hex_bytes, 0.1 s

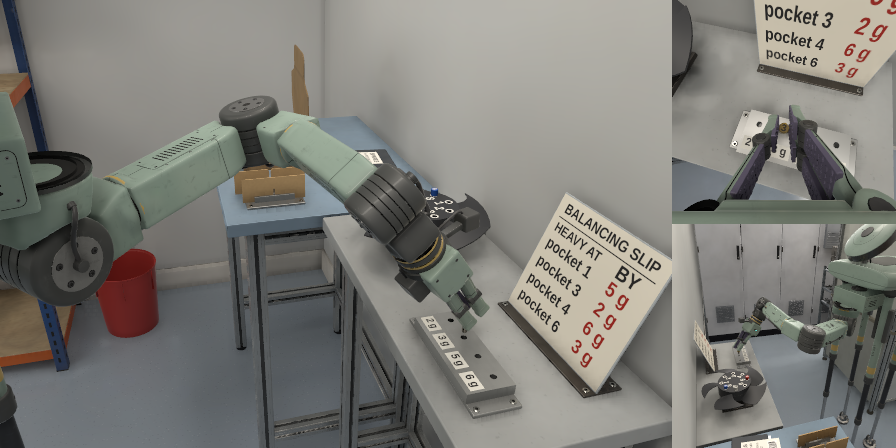R 188 461 650, 53 79 31, 51 0 -86, 12. Camera 535, 1 45 89, 100 -1 0

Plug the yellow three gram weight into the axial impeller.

8C1797779800800800FFA
